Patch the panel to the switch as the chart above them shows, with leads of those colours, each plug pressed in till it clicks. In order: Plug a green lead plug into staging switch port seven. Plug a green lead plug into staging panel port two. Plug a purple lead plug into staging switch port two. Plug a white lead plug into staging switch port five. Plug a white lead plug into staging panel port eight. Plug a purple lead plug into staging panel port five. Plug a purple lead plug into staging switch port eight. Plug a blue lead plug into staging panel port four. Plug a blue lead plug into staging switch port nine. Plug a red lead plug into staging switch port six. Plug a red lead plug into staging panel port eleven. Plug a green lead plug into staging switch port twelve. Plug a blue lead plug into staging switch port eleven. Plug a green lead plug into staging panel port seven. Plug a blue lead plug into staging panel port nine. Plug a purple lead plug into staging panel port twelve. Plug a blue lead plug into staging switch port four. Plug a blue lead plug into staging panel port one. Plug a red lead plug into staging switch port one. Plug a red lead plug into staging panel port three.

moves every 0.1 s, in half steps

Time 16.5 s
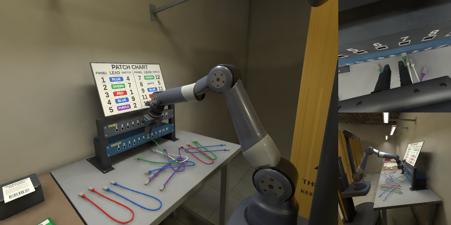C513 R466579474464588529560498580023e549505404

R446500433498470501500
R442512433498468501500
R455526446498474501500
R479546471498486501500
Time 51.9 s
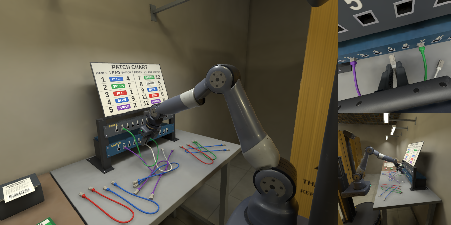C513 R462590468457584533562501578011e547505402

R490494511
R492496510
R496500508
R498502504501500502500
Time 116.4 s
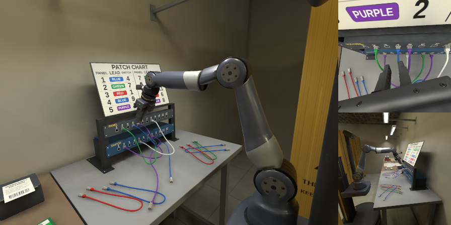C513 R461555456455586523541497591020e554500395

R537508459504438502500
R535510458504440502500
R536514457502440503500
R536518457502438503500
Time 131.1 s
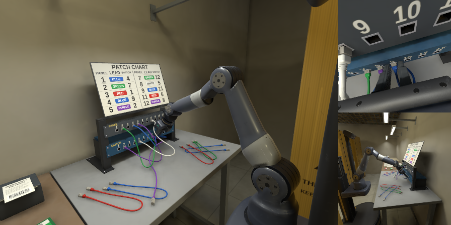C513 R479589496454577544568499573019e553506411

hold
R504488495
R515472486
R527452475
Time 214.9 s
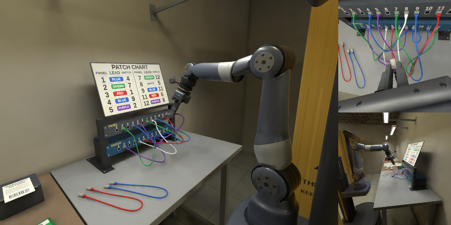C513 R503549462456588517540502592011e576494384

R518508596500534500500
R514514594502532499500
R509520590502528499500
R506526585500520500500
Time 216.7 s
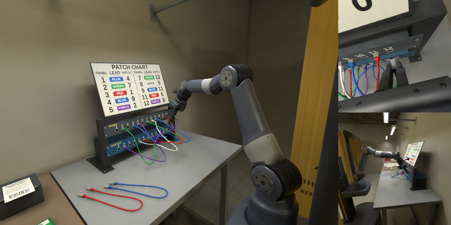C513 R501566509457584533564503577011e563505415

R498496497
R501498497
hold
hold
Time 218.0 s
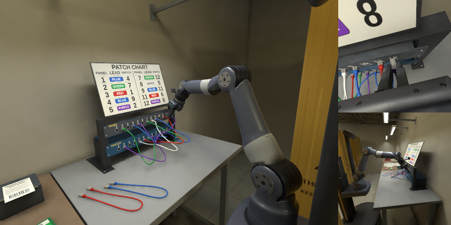C513 R497564512452580536562502578011e562506416

R502504506
R504502509
R501498509498504497500
R496498508496510493500
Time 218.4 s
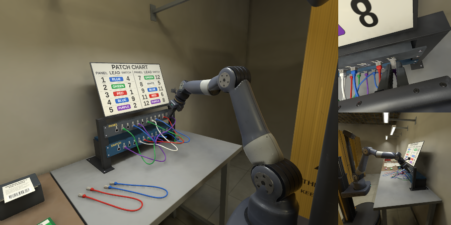C513 R497565513453581536563502578011e561507417

R493498504495512492500
R493496504495512492500
R495496503497508495500
hold
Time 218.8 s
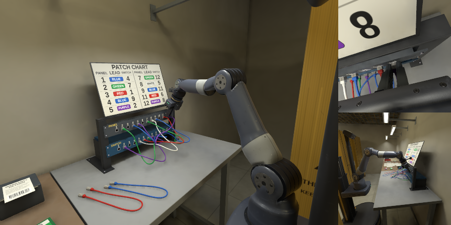C513 R496564513461585535569501573011e558509419

R498498501500500500500
hold
hold
R498498501501500502510
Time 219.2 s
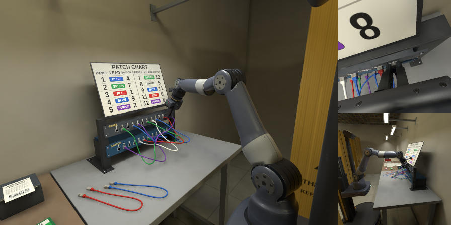C513 R496564513461585535569501573011e558509419

R498498501501500502506
hold
hold
hold
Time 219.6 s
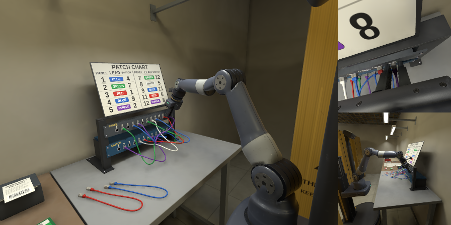C513 R496564513461585535569501573017e558509419

R501500497500500500500
R502500496
R507498493501500497500
R511498491
R508498490501498497500
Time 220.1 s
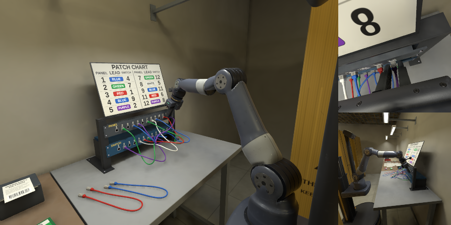C513 R497564512462586535569500573017e559508418

R507498493
hold
hold
R502500499500500500483
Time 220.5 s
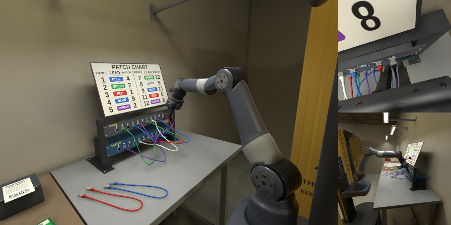C513 R498564511463586535568499573017e559507417

hold
R502498499
hold
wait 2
R498498501
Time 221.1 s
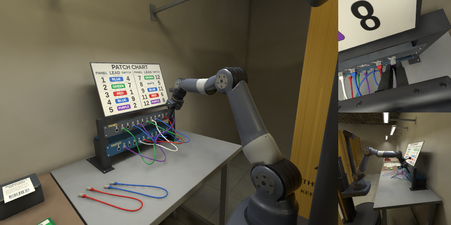C513 R498564511463586535568500573011e559507417

R494498506
R490498511
R485498514
R484500515
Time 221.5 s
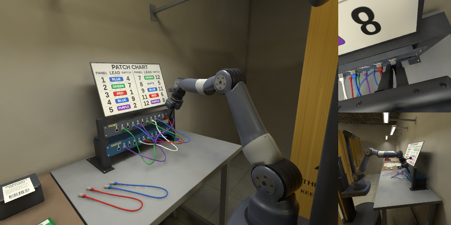C513 R497564512464587534568500573011e558509419

R485500514
hold
R487500513504500502500
R491500508
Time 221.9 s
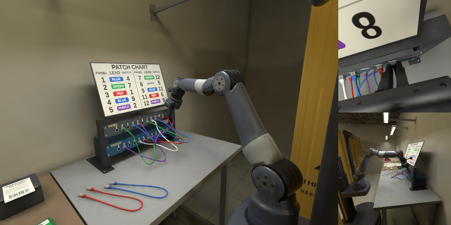C513 R496564513465587534568500573011e557510420

R495500503
R497500502
hold
hold
R495500503501500502510
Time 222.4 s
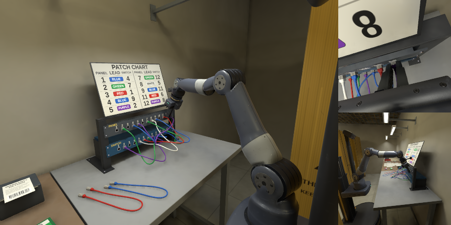C513 R496564513464587535568499573011e558509419

R495500503501500502509
hold
hold
R504488495
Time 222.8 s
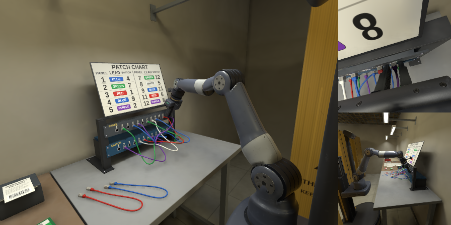C513 R496564513464586535568499573020e558509419

R513468487
R512456468501498502500
R499456443502494503500
R477466422502488503500
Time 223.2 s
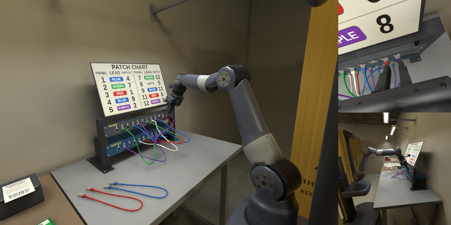C513 R497557506462586535567500574020e561505413

R458484410502486503500
R446498406503484505500
R442502404503484505500
R444500403503484505500
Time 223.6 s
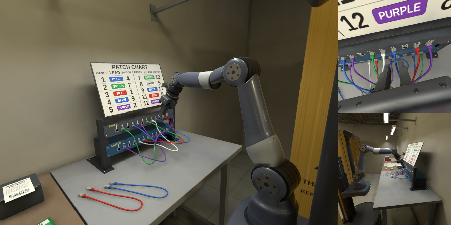C513 R486555486455583532558499582020e563499401

R445500405503484505500
R445500405503482505500
R444502403501482504500
R445502405501484504500
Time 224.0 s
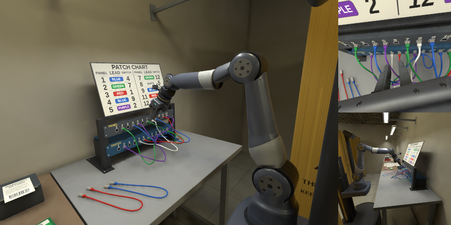C513 R473556465449581528547499588020e564497392

R444500408502484506500
R444500403502482506503
R445502405502484506500
R445504405502484506500
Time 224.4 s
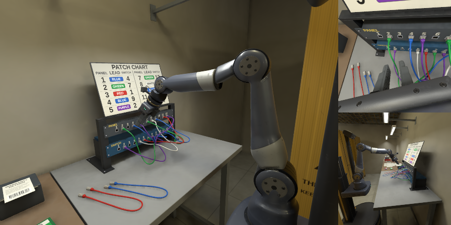C513 R461556444442578523536499593023e564496386

R446508406502484506500
R447518405502484506500
R451536410499484506500
R458554425499486506500
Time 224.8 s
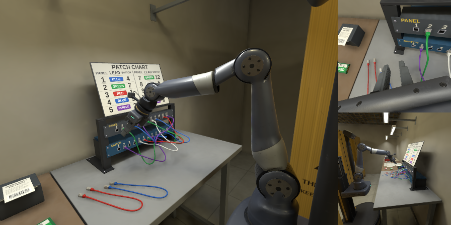C513 R449561424437576516525500597023e561496383

R465574439501488504500
R474588453499492503500
R480598463499494503500
R486594471499494503500
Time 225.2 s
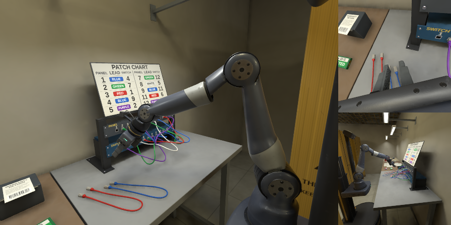C513 R442580412434574512519500598023e552499383

R490586478
R496570486501498502500
R500556493
R501538497500498500500
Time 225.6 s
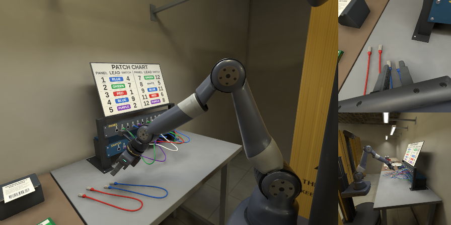C513 R440596409433574511517500599023e544502385

hold
R503500501
hold
hold
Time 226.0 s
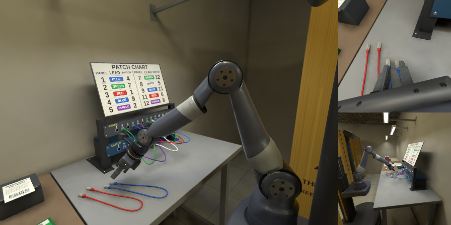C513 R440599409433574511516500599023e542503385

hold
hold
R502498503
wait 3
R498516501501502504500
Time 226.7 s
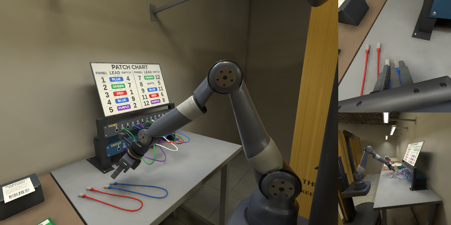C513 R440598409433574511516500599023e542503385

R497532502502502506500
R498536504502502506500
R499530503
R501526502
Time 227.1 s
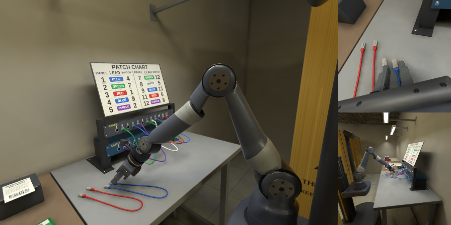C513 R439606410431571512517500598023e538506386

R503522501
R503514501
hold
hold
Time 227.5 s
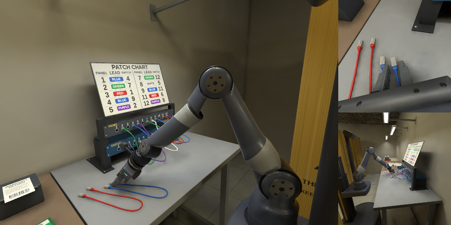C513 R439608410430571512517500598023e536507387

hold
R503504501500500500478
hold
hold
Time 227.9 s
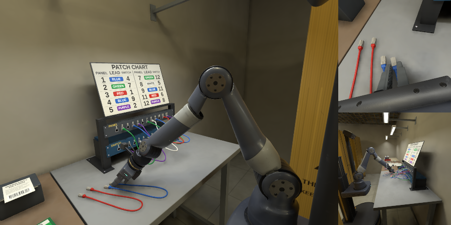C513 R439608409430570513517500598011e536507387

hold
hold
hold
R501482502
R502456503
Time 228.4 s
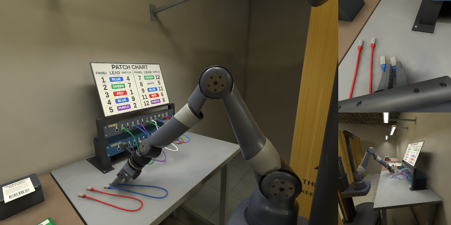C513 R439607410430571512517500598011e537506386

R503426505
R505412508500502500500
R507400514501506502500
R510398519501506502500
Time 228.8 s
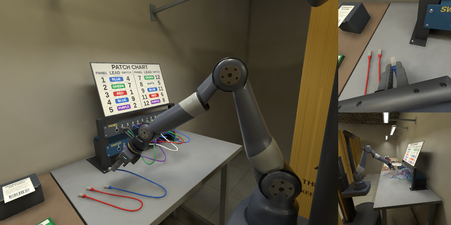C513 R440589411431571514519499598011e547501384

R512394521499508503500
R512396526498508501500
R518402538500512500500
R527412552501518502500
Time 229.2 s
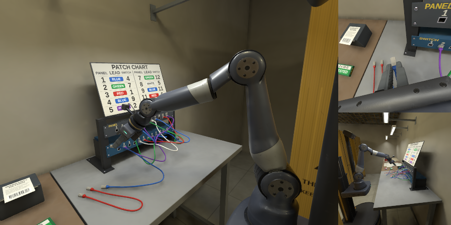C513 R443567418431570519526500597011e558497382

R535434568501524504500
R542454585502528506500
R549474597503532505500
R550494599502534503500
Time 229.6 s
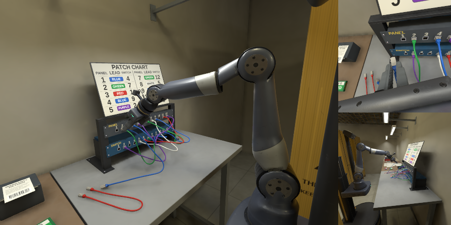C513 R452556435434568533545500589011e564495382

R547510594502532503500
R542526578502528503500
R526548547502518503500
R510566519
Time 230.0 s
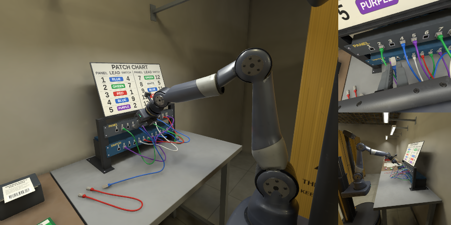C513 R460562451440565546562501579011e563496385

R502574506
R501572504
R498566508
R497560517
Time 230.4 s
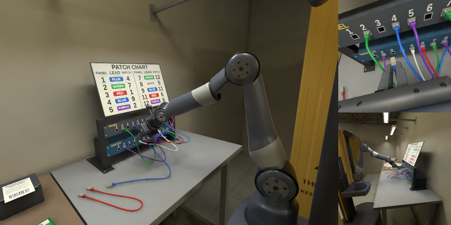C513 R459578453440565547562500578011e557498389

R494548528
R493538533
R496532534
R495526529
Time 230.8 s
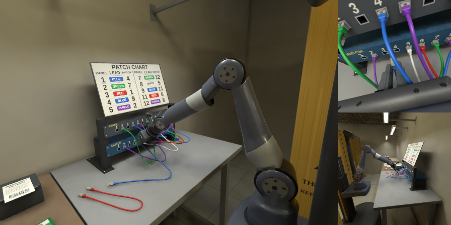C513 R457587460440565547562501578011e550501395

R498514518
hold
hold
hold
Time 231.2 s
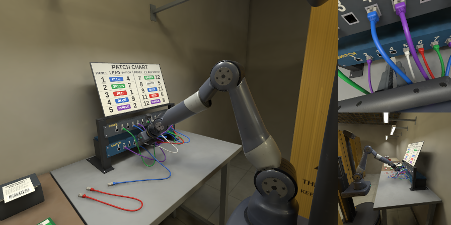C513 R457589462440565547562500578011e549503397

hold
hold
R502500499
hold
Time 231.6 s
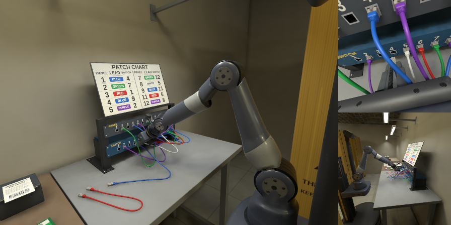C513 R457589462441565547562500578011e549503396

hold
R498498504
R496496508
R493494512502500499500
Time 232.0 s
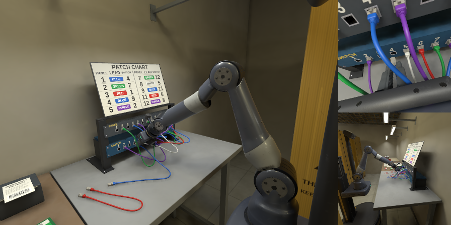C513 R456589463440565547562500578011e548503397

R490494511
R491496508
R493498507
R496502505
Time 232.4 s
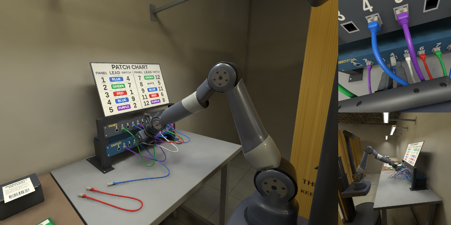C513 R454588465441565547562499578011e547504398

R499506503
R503506508
R505502511499500498500
R500500507496504498500
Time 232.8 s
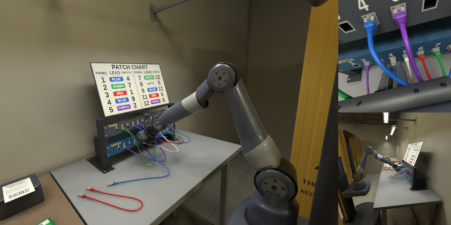C513 R455589466441566547562499579011e547504399

R496498505494508494500
R493496504493512490500
R492494505493514490500
hold
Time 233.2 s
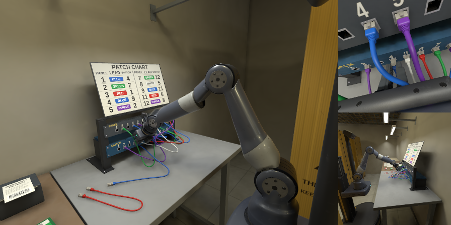C513 R453589466449571548568500573011e545505398

R496496505499502498500
hold
hold
hold
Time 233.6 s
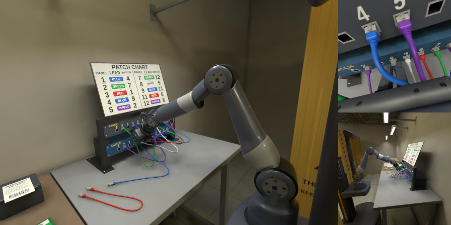C513 R453588466449572548568500573011e544505399

R494498506
R489498512
R483498518
R482498519
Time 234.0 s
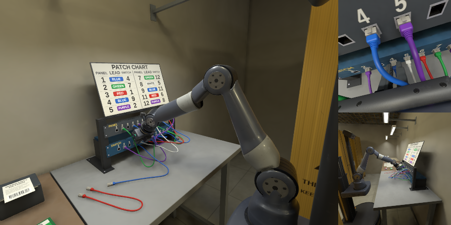C513 R452588467450572548569500573011e543506399

R480498520
hold
R485498514
R494498509
